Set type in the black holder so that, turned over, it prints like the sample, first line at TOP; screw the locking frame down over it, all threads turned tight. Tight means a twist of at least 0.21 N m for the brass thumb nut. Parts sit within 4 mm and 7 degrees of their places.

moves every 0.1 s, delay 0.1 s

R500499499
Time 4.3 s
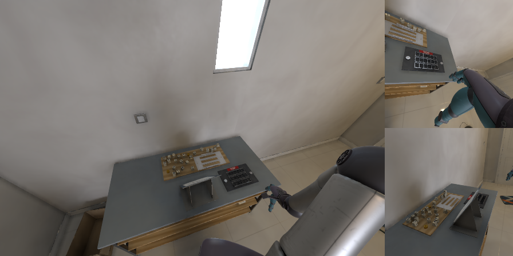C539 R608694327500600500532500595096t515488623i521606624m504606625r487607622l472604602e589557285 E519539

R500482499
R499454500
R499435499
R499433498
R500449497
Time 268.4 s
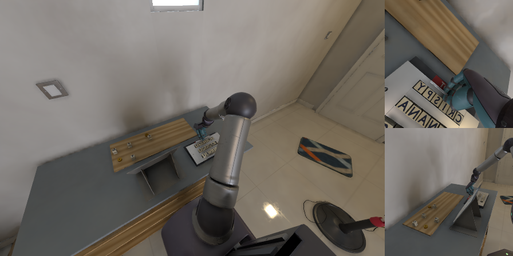C544 R518680406520593470443536574001t515537624i522554625m505553625r488548620l472551609e539563339 E469544

R499506499498500499500
R499507499498500499500
R500508499498500499500
R500509498498500499500
R500509498t501539478i498483492m500489493
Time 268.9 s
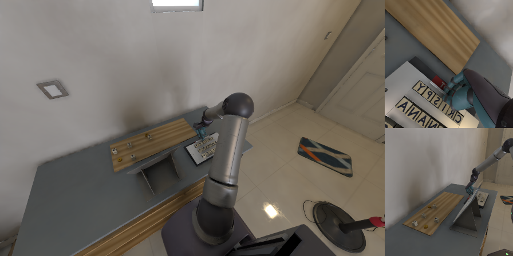C544 R517680407521592468444538573002t515536624i522553625m505553625r488548619l472551609e538564341 E469544

Rt506540478i498479489m500489494r500499500
hold
hold
hold
R500509498t502522491i500489495m500495497
R499509499t499500500i501500500m500501500r500500499
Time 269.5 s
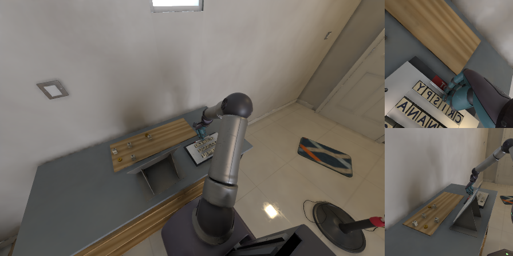C544 R517681407522592467444539573002t515536624i520553625m505552625r488548620l472551609e537564341 E469544

R499507499t500498500i500502500m500502500r500502500l500502500
R499504498t500497499i500505500m500505500r500505500l500505500e505503500
R501498497t500498499i499507500m500508500r500510501l500511500e506499497
R501490497501499501500t501500499i500506500r500510502e505495494
R501477498i500504501r499508502e501488489
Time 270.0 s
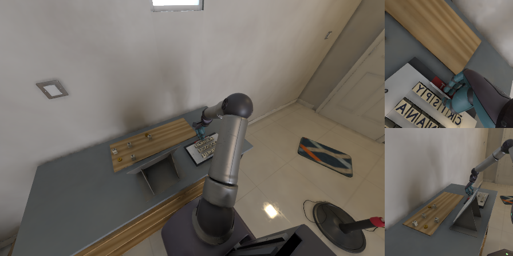C544 R517680407522592467444540573014t515530624i520559625m504559625r488557620l472560609e538564340 E469544

R500467499t500502501i501502501l500503500e499484486
R500463499e498483485
R500465499r500501500e498485486
R500473499e499489490
R500482499
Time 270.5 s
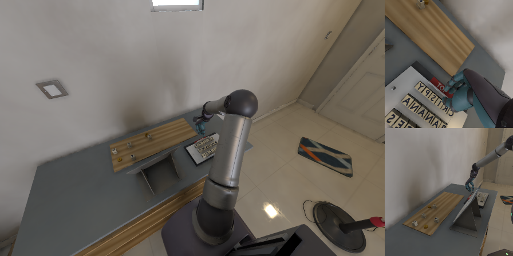C544 R517667407522592468443538573014t515532625i521561625m504561625r487561621l472563609e538558334 E469544

R500491499
hold
hold
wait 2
Rt500496501i500507502m499503501
Rt500482502i501521503m500514503r501490492l502495498
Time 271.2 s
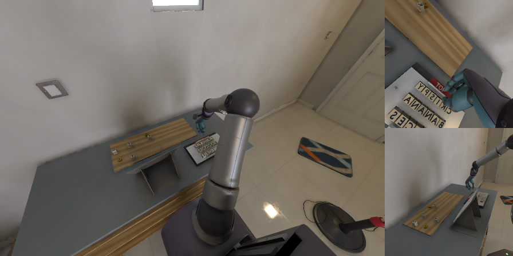C544 R517665407522592468443538573015t515532625i521562626m504561625r487561621l472563609e538557333 E469544

Rt500467501i502532501m501530503r502480474l506481486
Rt500462498i502533498m502537500r502481458l507476469
Rt500472496i502525496m502530498r501492458l505483456
Rm501518497r501499472l501495466
Rr500500490
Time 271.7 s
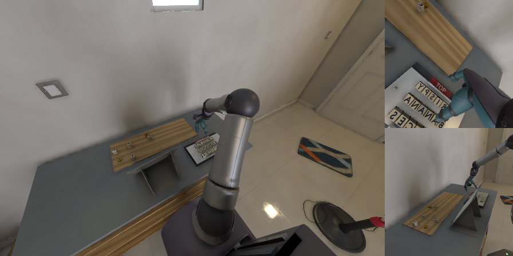C544 R517665407522592468443539573096t515490624i524604625m506603626r490541571l479538565e538557333 E469544

Rr500500498
R499499499t500509501i500494501m500495500r500500497l500500498
R494499500501501500500t500517501i500488501m500488500
R486499501501502501500i500487500
R471499503503504501500t500513500i500489500m500489500
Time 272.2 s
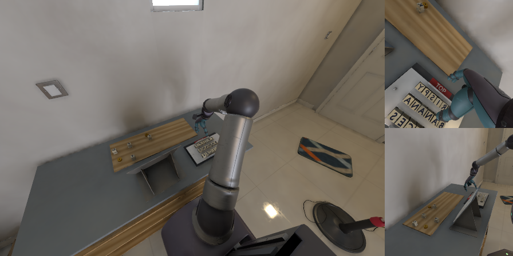C544 R515665407521592468444538573077t515503624i524594626m506596625r490540566l479539560e537557334 E469544

R456499505504506502500t500514500i500489500m500488500
R438499507506508503500t500514500i500488500m500488500
R427499508507509504500t500507500i500489500m500488500
R419499509508510504500t500503500i500495500m500489500
R417499509508511504500t500502500i500495500m500495500
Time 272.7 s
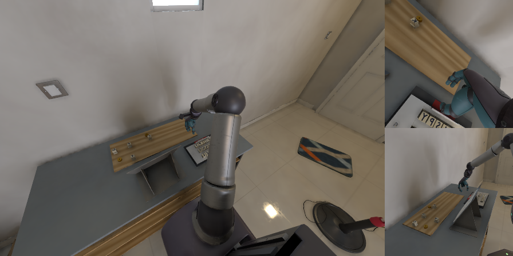C544 R490665411514595474451530582046t515517624i524578626m506578626r490540566l479539560e523556335 E469544

R416499509509511504500t500499500i500499500m500499500
R417499509509511504500t501508499i499494499m500496499r500500499l500500499
R417501509509510504500t500501500i500498500m500498500r500500501l501500500
R417503509509510503500t501508499i500495499m500495499r500500499l500500499
R416507509509511503500t500498500i500501500m500501500r500500501l500500501
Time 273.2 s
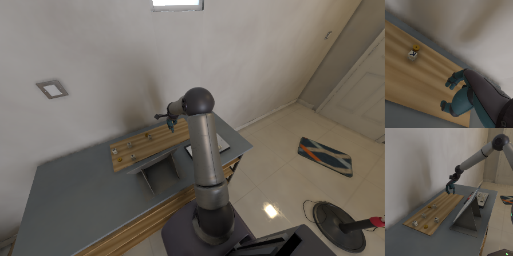C544 R455665416505599484463517591037t515522624i524573625m506574625r490540566l479539559e499558336 E469544

R416511509509511503500m500501500
R418514509509511502500
R421516509509510502500
R430517507509509501500
R443516506507507501500
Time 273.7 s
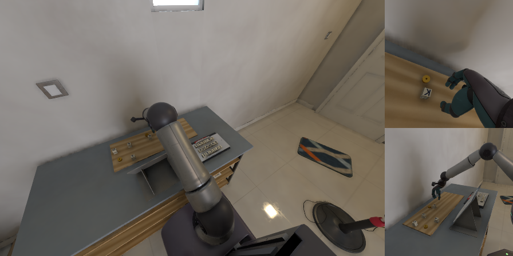C544 R421671420501600495477505597039t515520624i523574625m506574625r490540567l478539560e470572332 E469544

R462512504505505501500
R478508503503503501500
R491504501
hold
R500500500501500500500
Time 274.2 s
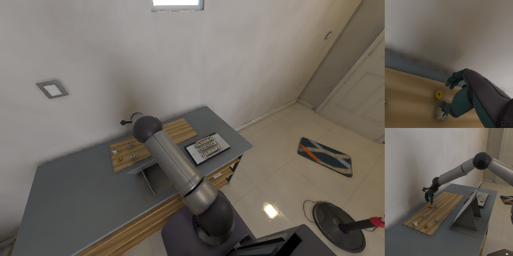C544 R410675422500600500482500598039t515520624i523574625m506574625r490540567l478539560e461580330 E469544

hold
hold
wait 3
R503499500
hold
hold
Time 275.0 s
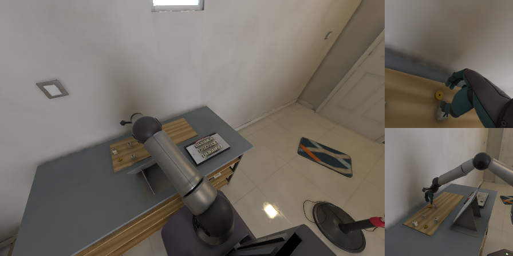C544 R411675422500600500482500598039t515520624i523574625m506574625r490540567l478539560e461580330 E469544

R502499500
hold
hold
R499508501t500502500m500499500r500500499l501500499
R498517502t500509499i500497500m500496499r500500498l501500498
R497526503t500503500i500499500m500498500r500500499l500500499
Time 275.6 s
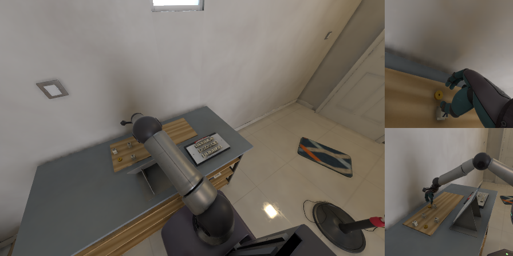C544 R410677422500600500482500598036t515522624i523574625m506573625r490540566l479539559e460582330 E469544

R498527503t500509499i500495500m500495499r500500498l500500498
R499521502t500495501i500500501m500501501r500500501l500500501
R500514500
R500506500i500502500
hold
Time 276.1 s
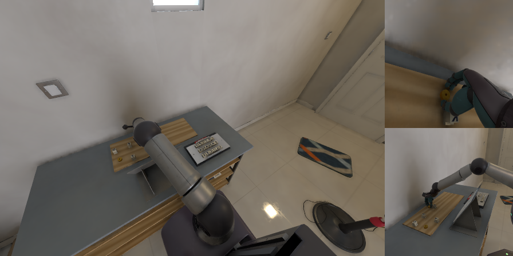C544 R409686423500600500482500598036t515521624i523572626m506572625r490540566l479539559e458588332 E469544

hold
hold
R501499499500499500500t500506500i500495500m500495500
R501500499500498500500
R501500499500497501500i500495500m500494500
R502500500500496501500t500505500i500495500m500494500
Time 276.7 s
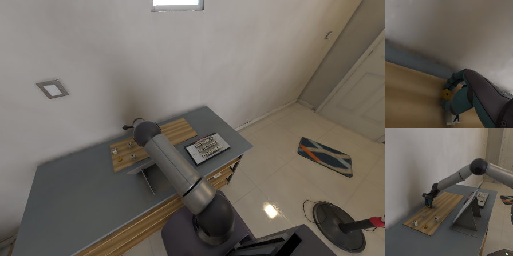C544 R409686423500600500480500598027t515526624i523568625m506568626r490540566l479539560e459588332 E469544

R502500500500496500500i500495500m500494500
R502500500500496500500t500505500i500495500m500494500
R501500499500497500500t500501500i500499500m500499500
R501500499500497500500t500508498i500497499m500496498r500500499l500500499
R501500499500497500500t501515496i499494498m500494497r500500497l501500497
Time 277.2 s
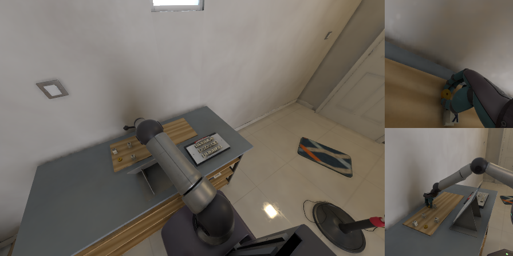C544 R409686423500600500475500597022t516527625i524565626m506564626r490540566l479539559e460588334 E469544

R501500500500496500500t501518494i499492497m500491496
R501498500r500500497
R502495500t501518494i499491497m500491496r500500497l501500497
R501490500
R501484500t501517495r500500497
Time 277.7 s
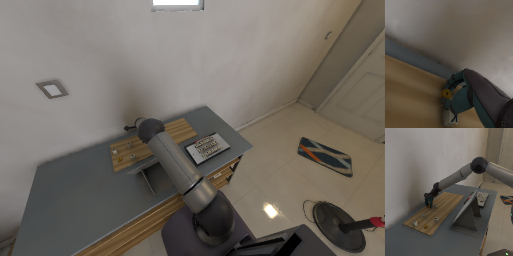C544 R409685423500600500472500596019t516529624i524564625m506563625r490540561l479539555e462587334 E469544

R501476500r500500497l500500498
R502469499
R506462497500496500500
R512457494499491500500r500501498l500501499
R524456488499481500500
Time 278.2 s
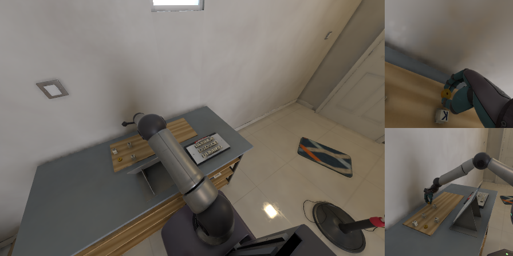C544 R411673422500600500468500595019t516529624i524564625m506563625r491540558l479539553e466578333 E469544

R535457482499472500500
R545462475500463500500r499501499l500501499
R550465471500458501500e608471524
R554469469500454501500
R556470469500452501500r500502499l500501499
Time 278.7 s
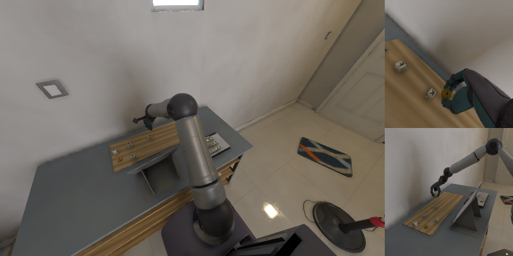C544 R428658412501600500426501568019t516529624i524564625m506563625r490541557l478541551e502562340 E469544

R558474468500450501500
R560478467499448501500
R562484466499446501500
R564490465499445501500
R564495465498445501500
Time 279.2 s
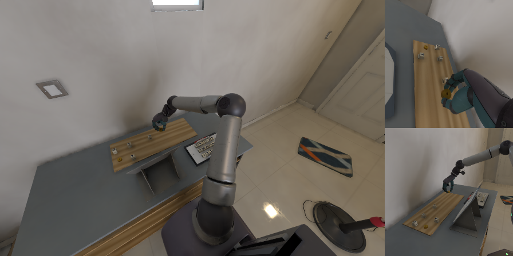C544 R452650399501600501400501500019t516529624i524564625m506563625r490543556l478542551e539569343 E469544

R564498464498446501500
R564499464498446501500
R564499464498446500500
R563500464498446500500
R562500465499447499500e518509496
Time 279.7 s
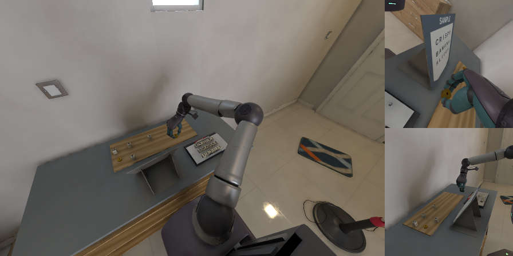C544 R479649384500600501429501429019t516529624i524564625m506563625r490543556l478542551e553576342 E469544

R557500468499451499500
R550500472499458499500
R537500479498468499500t502518495
R524500486498479499500
R513500492499489499500
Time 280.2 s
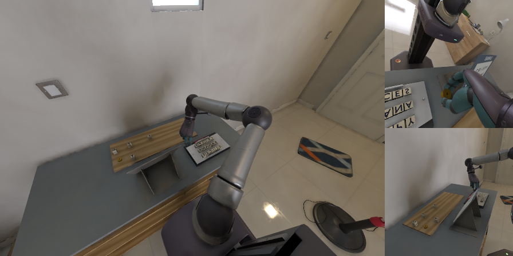C544 R497649374499600501478500402019t516529624i524564625m506563625r490543556l478542551e559577340 E469544

hold
hold
hold
R500499499
hold
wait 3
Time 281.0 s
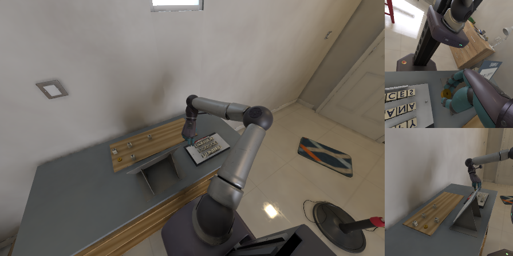C544 R499650373500600500482500402019t516529624i524564625m506563625r490543556l478542551e559577339 E469544

R499500498
hold
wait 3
R500501499
R500506499e500508501
R500514499e500516501
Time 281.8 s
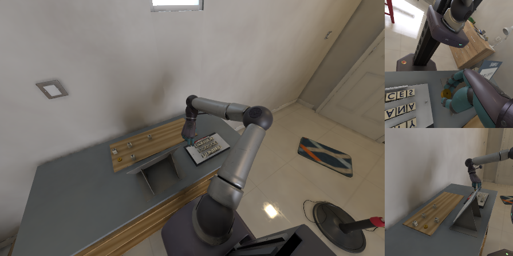C544 R499650373500600500482500402019t516529624i524564625m506563625r490543556l478542551e559577340 E469544

R499523499e500524501
R500530499e500528502
R500530499e500528502
R500526499e500526501
R500523499e499525500
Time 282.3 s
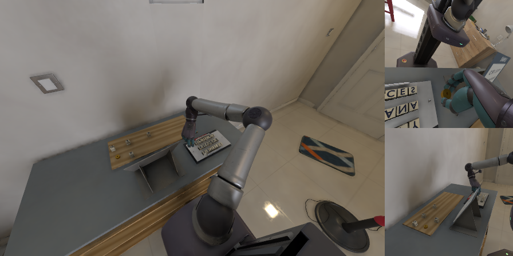C544 R499652373500600500482500402019t516529624i524564625m506563625r490543556l478542551e559578340 E469544

R500525499e499526500
R500526499e499527500
R500527499e500528500
R500526499e500528500
R500522499e500526499
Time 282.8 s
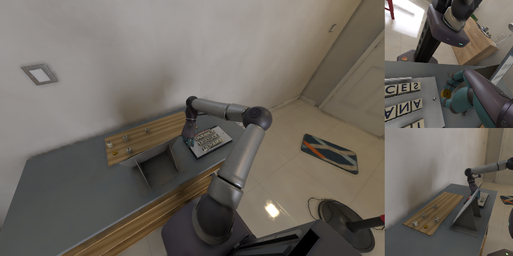C544 R499651373500600500482500402019t516529624i524564625m506563625r490543556l478542551e559578340 E469544

R500514499e499519499
hold
hold
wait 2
R503501500
R505503502
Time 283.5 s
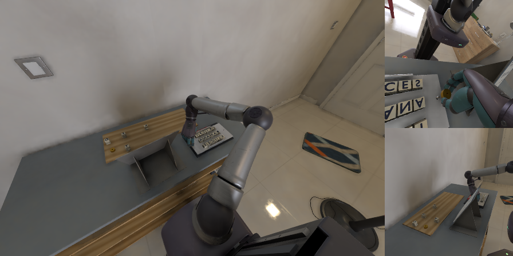C544 R499650373500600500482500402019t516529624i524564625m506563625r490543556l478542551e559577339 E469544

R507504504
R507505504
R506505503
R504505501
R501505500
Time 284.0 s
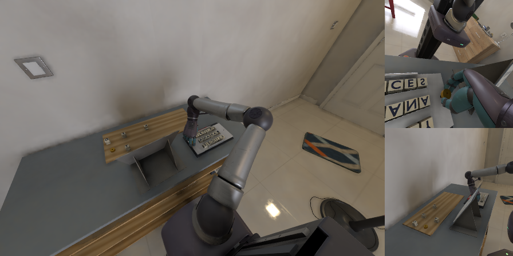C544 R501652374500600500482500402019t516529624i524564625m506563625r490543556l478542551e560578340 E469544

R500505499
R500504499
R500504499
R500503499
R500502499
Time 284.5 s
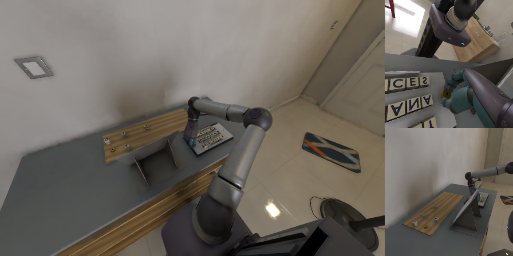C544 R501654375500600500482500402020t516529624i524564625m506563625r490543556l478542551e560579340 E469544

R500501499
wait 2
R500501499500506500500
R500501499500515500500
R501501499500531500500
R501501499500546500500
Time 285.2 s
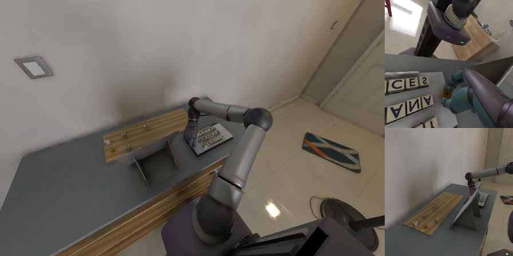C544 R501654375500600500473500404019t516529624i524564625m507563625r490543556l478542551e562578339 E469544

R501501499500557500500
R500501499500563500500e530479457
R500500499500565501500t504518495i498491498m499492498
R500500499501565501500
R500501499501565501500
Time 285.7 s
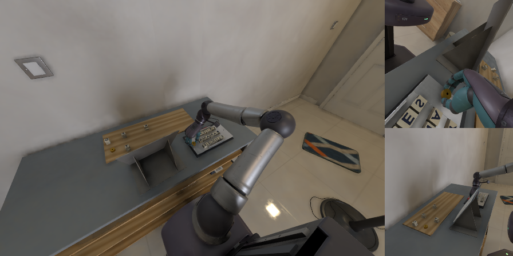C544 R501654375501600500411501455019t516529624i524564625m506563625r490543556l478542551e572569322 E469544

R500501499500566500500
R501501499500566500500
R500501498500566500500
R500501498501564500500
R500502498501561500500t501519494
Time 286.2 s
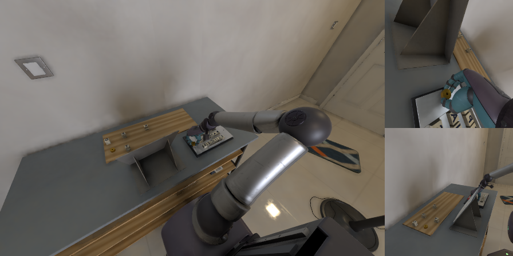C544 R501654375501600499411501545019t517529625i523564625m506562626r490543556l478542551e561549303 E469544

R501501498501549500500
R501501498501535500500
R501501499501520500500
hold
hold
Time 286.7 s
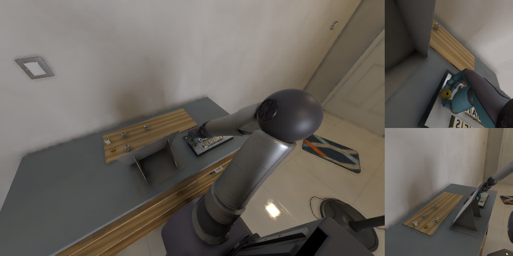C544 R502654375501600500449500586019t515529624i523564625m506562626r490543556l478542551e542538298 E469544

R500501499
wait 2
Rt501509498i499495499m500496499
R499500499500500501500t501500500i500499500m500499500
R499499499t500498500i500502500m500502500
R499499499499499501500t500496500i500504500m500504500
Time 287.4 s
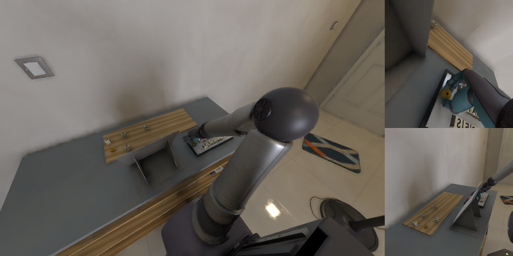C544 R501654375500600500451500587021t515527625i524564626m506563626r490543556l478542551e542538297 E469544

R499499498499493500500t500493499i500509499m500510499r500499502l500499501
R500500498500485500500t500493500i500507500m500510499r500497503l501498505
R501500499500469500500t500497500m501506499r500498506l500499504
R502500499500454500500i500501500m501501500r500499504l501498504
R502498500500443501500l500499504
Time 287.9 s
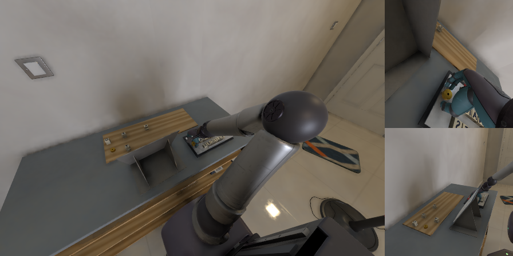C544 R501654374501600499433501574038t515521624i524573626m506574625r490540560l478540555e556544300 E469544

R502498500500438501500r500500502l501499504e559554532
R502499500500437501500r500500502
R501500500500436500500r500500502
R501500500500436500500r500500502l500500501
R500500500500435500500r500500502
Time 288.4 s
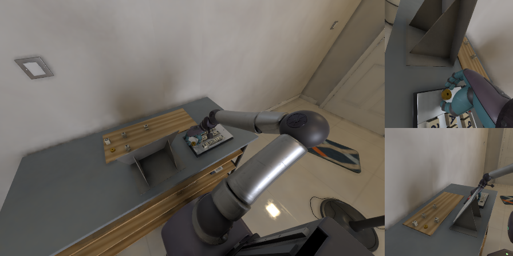C544 R501654374500600500400500494037t515521624i524573625m507573625r490540564l479539559e573566316 E469544

R500500500499435500500r500500502
R499500500499435500500
R499500500499437499500
R499500500500440499500
R499499499500452499500
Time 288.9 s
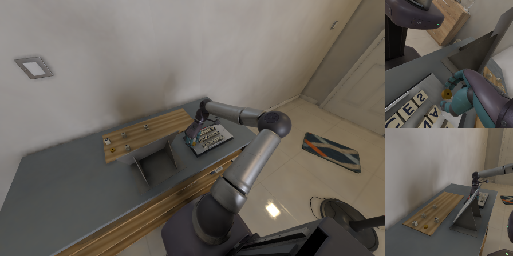C544 R502654375499600500446500416037t515521624i524573625m507573625r490540566l479539560e565578335 E469544

R499499499499466499500
R499499499499481499500
hold
hold
hold
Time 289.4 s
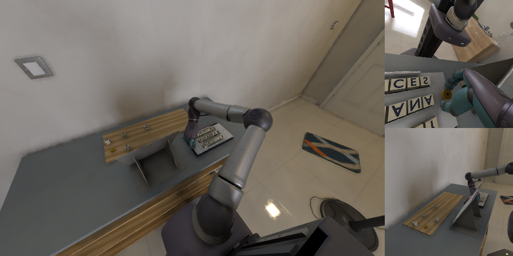C544 R502654375500600499482499402037t515521624i524573625m507573625r490540566l479539560e560580341 E469544

R500499499
hold
Rt500505500i500496500m500495500
R500500498
R499501498t500505500i500496500m500495500
Rt500504500i500496500m500495500
R500501499t500504500i500496500m500495500
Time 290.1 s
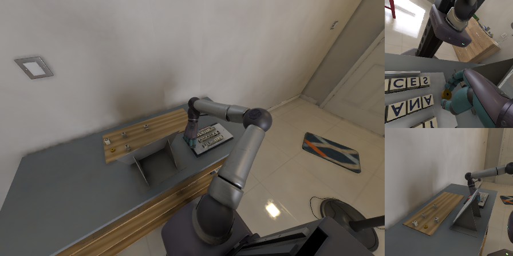C544 R502654374500600499482499402027t515526624i524568625m507567625r490540566l479539560e560580341 E469544

R500500499501501500500t500499500i500496500m500495500
R500500499501502500500i500496500m500499500
R500500499500503500500i500495500
R500500499500506500500i500498500
R500500499500511500500t500508498i500498499m500496498
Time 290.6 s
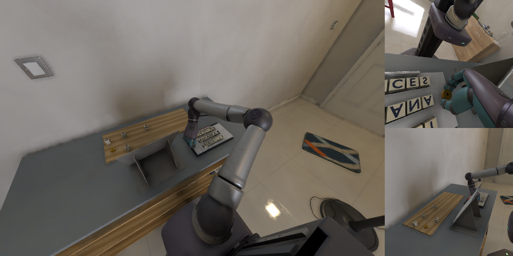C544 R501654374500600500480500402024t515525625i524563626m507564626r490540566l479539560e560580340 E469544

R500500499500523500500t501514497i499495498m499493497r500500497l501500498e514498489
R500499499500538500500t501519495i499492497m499490496
R500499499500551500500t502514496i499494498m500493498r500500497l501501497
R500499499501559500500t503516496i499493498m500493498r500500497l501500497
R500499499500563500500t503517495m500492497r500500497
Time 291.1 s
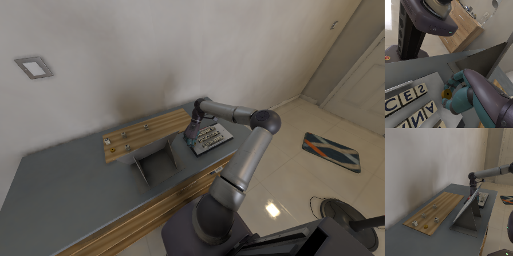C544 R501655374500600500438500421020t514528624i524563625m506563625r490540563l479539557e568576331 E469544

R500499499500564500500t504519494i498491497m499491496r500500497l500500498
R500499499500564501500r500500497l500500498e512466449
R499499499501564501500l500500498
R499499499501564500500r500501497l500501498
R499499499501564500500
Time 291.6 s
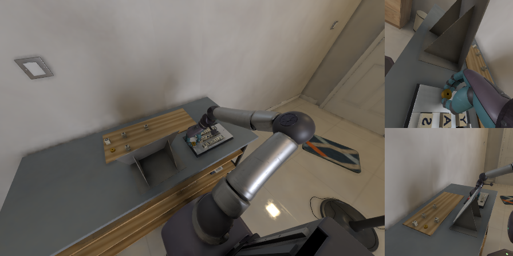C544 R501655375500600499400500501019t515528624i524563625m506562625r491540559l479539553e571561311 E469544

R500499499501563500500
R500500499501562500500m500492497r499501499l500501499
R500499499501554500500
R500499499501541500500
R500499499501526500500t503519494r500502499l500501499
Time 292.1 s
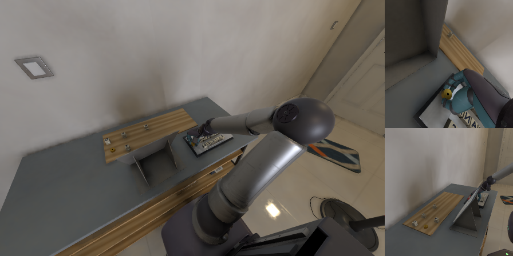C544 R501655375500600499436501577019t515528624i524563625m506562625r490542556l478541552e549541299 E469544

hold
R500499499500506500500
Rt502513497i499494498m500494498
hold
hold
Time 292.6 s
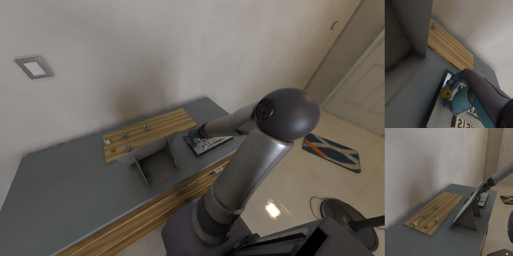C544 R501655375500600500450500587020t515528624i524563625m506562625r490543556l478542551e542538298 E469544

R500499499t501510498i499495499m500495499
R500498499t501503499i500498499m500498499
Rt500499500i500501500m500501500
R500498499500499500500t500497500i500503500m500503500
R500498498500493500500t500495500i500505500m500505500
R500499498500485500500t500493500i500507500m500509500r500498504l500498504
R501499498500469500500t501496500l500499503
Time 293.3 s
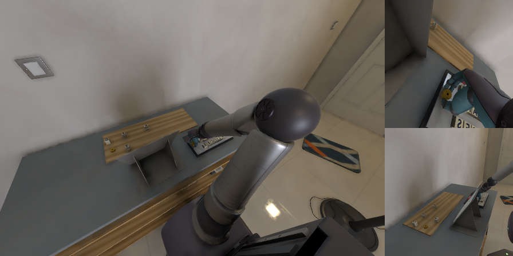C544 R501654375500600500447500585028t514524624i524567625m506567625r490543556l478542551e546539298 E469544

R501499499500454500500m501504500r500498507l501498506
R502499500500443501500r500500504l501500503
R502499501501438501500r500500504l500500503
R502500501500437501500r500500502l500500502
R501500500500436500500r500500502
